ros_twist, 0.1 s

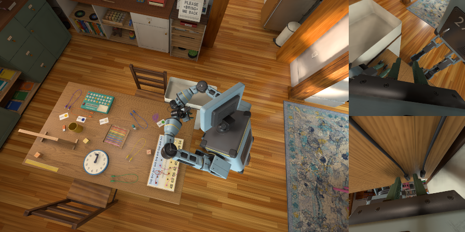R 430 -143 18, -68 -17 -71, 25 -97 -1, 32. L 374 -74 193, -52 -48 -71, -67 74 0, 32. Base. Camera 340 419 1417, 13 -32 -94, -89 -46 4

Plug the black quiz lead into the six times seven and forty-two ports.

right_twist: {linear: {x: 0.000, y: 0.000, z: 0.000}, angular: {x: 0.00, y: 0.00, z: 0.00}}
right_gripper: {position: 0.032}
left_twist: {linear: {x: 0.000, y: 0.000, z: 0.000}, angular: {x: 0.00, y: 0.00, z: 0.00}}
left_gripper: {position: 0.032}
cmd_vel: {linear: {x: 0.000, y: 0.000}, angular: {z: 0.00}}
